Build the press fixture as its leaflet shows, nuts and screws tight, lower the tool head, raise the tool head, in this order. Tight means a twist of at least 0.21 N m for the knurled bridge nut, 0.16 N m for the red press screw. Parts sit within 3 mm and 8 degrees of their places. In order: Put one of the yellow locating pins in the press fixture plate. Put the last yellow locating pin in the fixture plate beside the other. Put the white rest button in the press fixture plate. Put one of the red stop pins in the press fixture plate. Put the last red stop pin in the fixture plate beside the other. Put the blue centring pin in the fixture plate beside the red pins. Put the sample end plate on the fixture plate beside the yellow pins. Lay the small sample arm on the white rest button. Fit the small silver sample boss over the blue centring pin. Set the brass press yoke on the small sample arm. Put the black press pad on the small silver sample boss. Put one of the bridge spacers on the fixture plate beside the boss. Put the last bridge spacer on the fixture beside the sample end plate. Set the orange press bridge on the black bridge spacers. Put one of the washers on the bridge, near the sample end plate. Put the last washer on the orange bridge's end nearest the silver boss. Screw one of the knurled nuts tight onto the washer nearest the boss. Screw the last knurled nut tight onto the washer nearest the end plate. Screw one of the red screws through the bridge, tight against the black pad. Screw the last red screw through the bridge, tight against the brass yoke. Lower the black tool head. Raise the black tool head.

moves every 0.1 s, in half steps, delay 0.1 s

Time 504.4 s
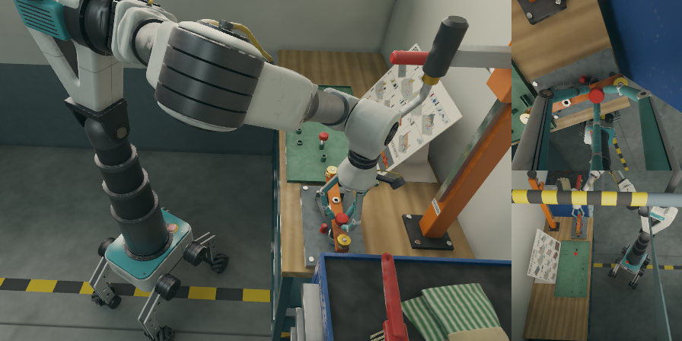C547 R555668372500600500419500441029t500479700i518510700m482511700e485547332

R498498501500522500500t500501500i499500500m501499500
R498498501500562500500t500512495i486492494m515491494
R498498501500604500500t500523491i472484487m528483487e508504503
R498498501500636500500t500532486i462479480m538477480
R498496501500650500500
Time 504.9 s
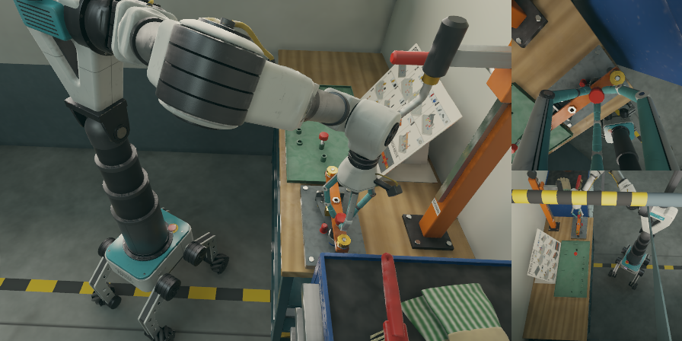C547 R555668372500600500401500486025t500482699i516509699m484511699e485546332

R497496499500656500500t500530488m536476481e509502505
R498496501500656500500
R498496501499656498500e508504503
R498496501499656498500
R498496501499656498500
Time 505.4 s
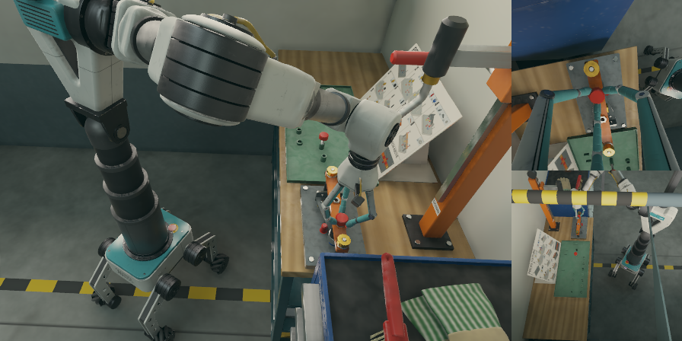C547 R555668372500600500443500582024t500482698i516509699m484511699e486545333

R498496501500656500500e509500505
R498496501500656500500
R498496501500656500500e509504505
R500496500500656500500
R500496500500658500500t500529489i462480481m535474481e509502505
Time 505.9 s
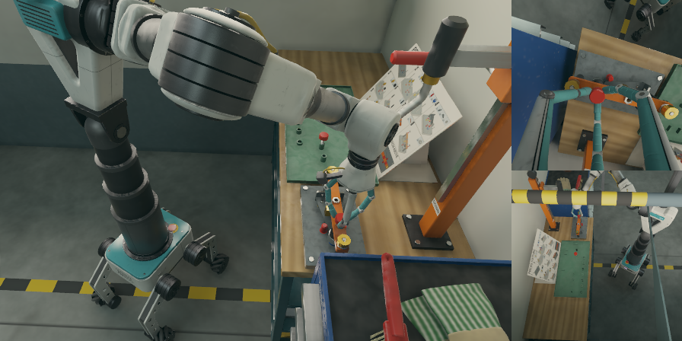C547 R554669372500600500548500588024t500482698i516509699m484511699e486544333

R500496500499658498500
R500496500499658498500e510500506
R500496500499656498500
R500496500500656500500
R500496500500656500500e509500505
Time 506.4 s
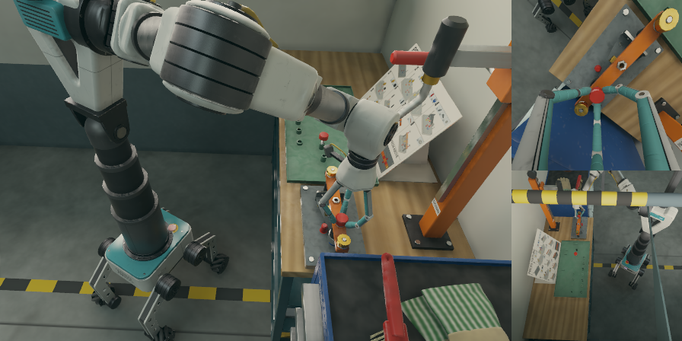C547 R555669372500600500600500495024t500482699i516509699m484510699e487542335

R499496498500656500500
R499496498499656498500
R499496498499656498500e510498506
R499496498499656498500
R499496498502658499500
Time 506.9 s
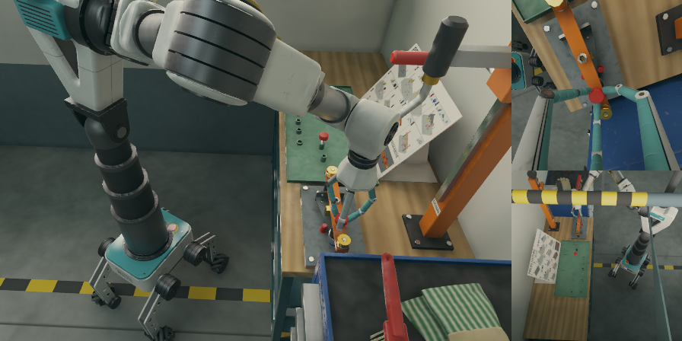C547 R555669372500600500540499408024t500482699i516509699m484510699e488541336

R499496498502658499500e510498506
R499496498500648500500
R497496499500606500500
R497496499499560498500
hold
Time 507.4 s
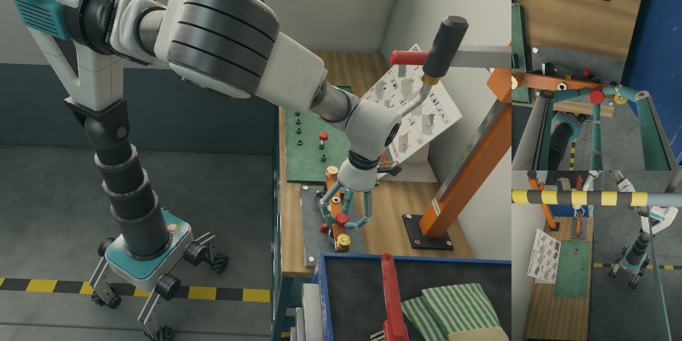C547 R555669372500600500454500411024t500482699i515510699m483510699e489539337

hold
hold
hold
R498496501500496500500t500515495i481489492m519487492
R498496501500490500500t500499500i500500501m500500501
R498496501500470500500i501500500m499500500e503514496
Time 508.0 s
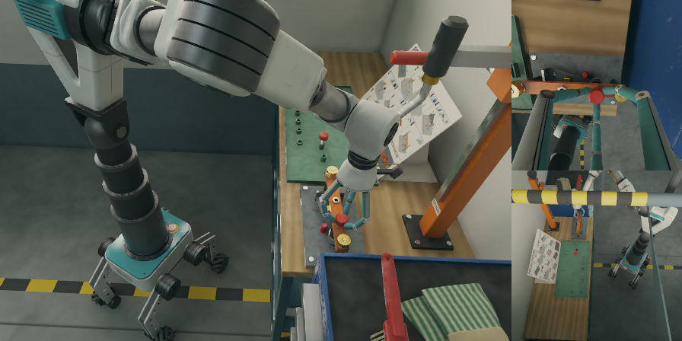C547 R555669372501600500452500412025t500481699i515510699m482510699e489539337

R498496501500444500500t500499500i501501500m499501500
R498498501500410500500t500499499i502501499m500501499
R498498501500384500500t500498500i502501500m499502500e503516496
R496498502498366501500t500494500i506503500m496504499
R496498502498358501500t500494501m496503500
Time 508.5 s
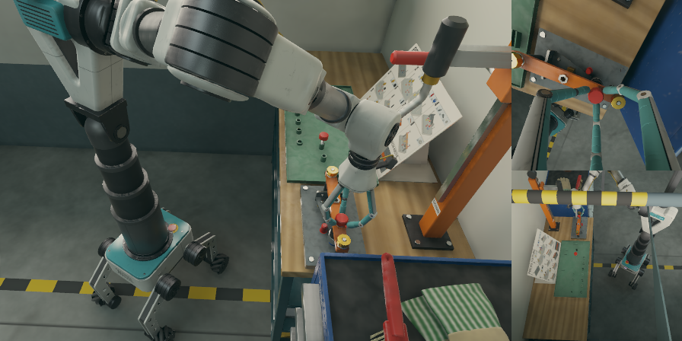C547 R555669372501600500503500400032t500477699i518512699m480511700e488541336

R496498502498354501500t500496501e502514495
R498498501500354500500i502500500
R498498501500354500500t500501500
R498498501500356500500e503516496
R499498503498356501500
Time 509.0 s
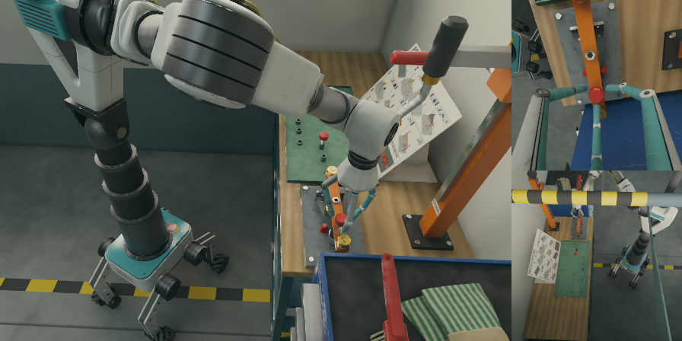C547 R555669371501600500587499452042t500473700i523513699m476514700e487542335

R499498503498354501500
R498496501498354501500e505514497
R498496501500354500500
R496498502501354502500
R496498502498354501500e506514499
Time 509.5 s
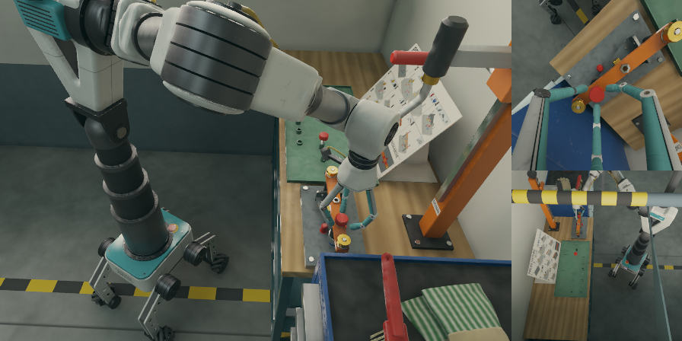C547 R555669372501600500586499551042t500473700i523513699m476514700e487543334

R498498501498354501500
R498498501498354501500
R498498501500356500500e506514499
R499498503500356500500
R499498503500354500500e503516496
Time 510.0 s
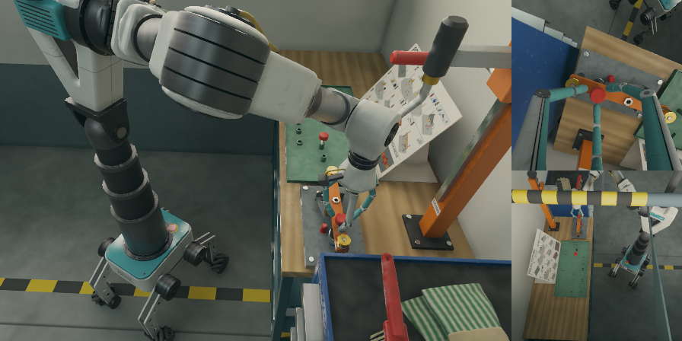C547 R555669372500600500501500600042t500473700i523513699m476514700e486545333

R498496501498362501500
R498496501498400501500
hold
R496498502500478500500
hold
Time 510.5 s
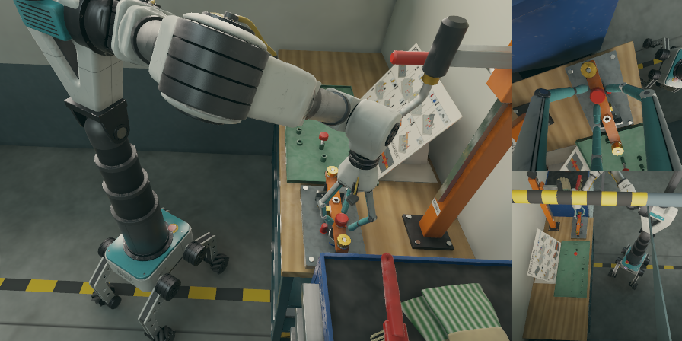C547 R555669372500600500433500574042t500473700i523513699m476514700e486545333

hold
hold
hold
R499498503500502500500t500505500i496498500m504497500
hold
R499498503500504500500t500505500i496498500m505497500
